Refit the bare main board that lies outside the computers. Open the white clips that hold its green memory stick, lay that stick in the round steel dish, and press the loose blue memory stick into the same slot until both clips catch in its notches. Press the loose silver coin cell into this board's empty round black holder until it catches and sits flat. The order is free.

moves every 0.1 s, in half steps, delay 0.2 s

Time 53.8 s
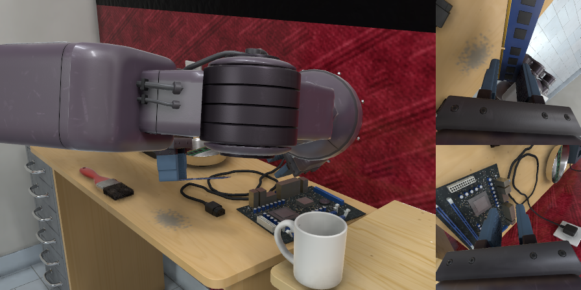C520 R529588470464571561464429561025e507531368 L476593464506592462474465410029e419573541

R475502494 L500466523471454508500
R447500488 L500466523471452508500
R417500481 L500464523471452505500
R396500477 L499464521472454504500
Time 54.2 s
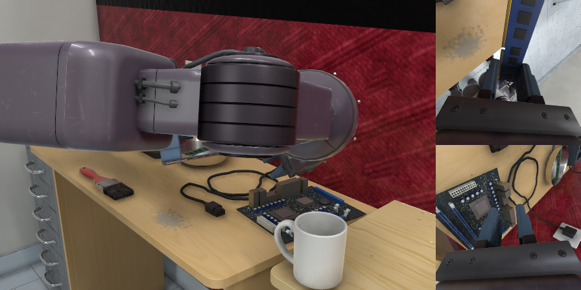C520 R526588469464571561464429561025e507530367 L476586469516584448503447415029e411579547

R386502474 L500470520475462504500
R390500476500500500500 L499478516482472503500
R411500480 L499490508490484503500
R438500485
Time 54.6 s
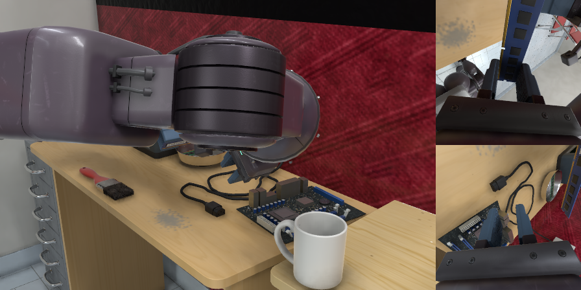C520 R502588464465571561464429561025e502525358 L476578474534572440533431436029e403585550

R467500493
R489500499
hold
hold
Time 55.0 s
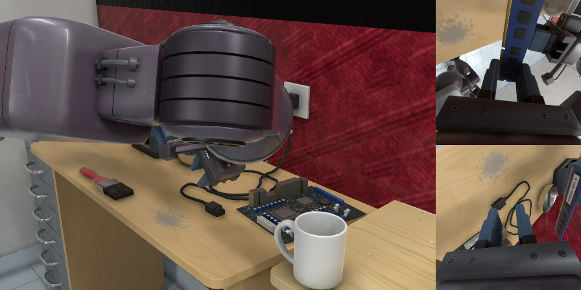C520 R491588461465571561464429561025e499522354 L476578475536571439537429439029e402587551

hold
hold
R502502499 L502500499
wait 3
R504482512500502500500
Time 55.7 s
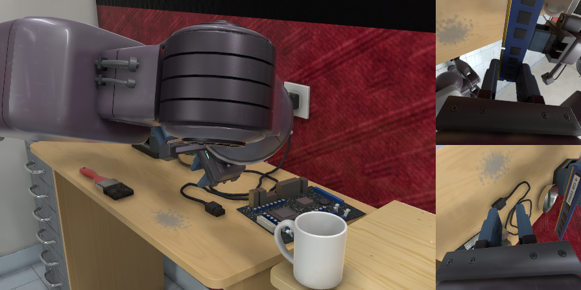C520 R491588461464571561464429561025e499522354 L476578474536571439536430439029e402586550

R510462525
R514448535498502501500e510490520
R513442540498502501500
R505444542500502500500 L500500500
